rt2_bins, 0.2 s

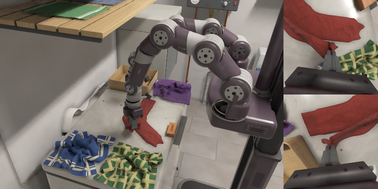R 565 -99 72, 5 -1 -100, 8 100 -1, 4. L 456 163 74, -1 0 -100, -75 66 1, 4. Base. Camera 142 968 812, 27 -79 -54, -94 -34 2

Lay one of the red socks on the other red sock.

0 115 130 126 129 131 131 255 113 129 126 128 128 131 247 128 128 128
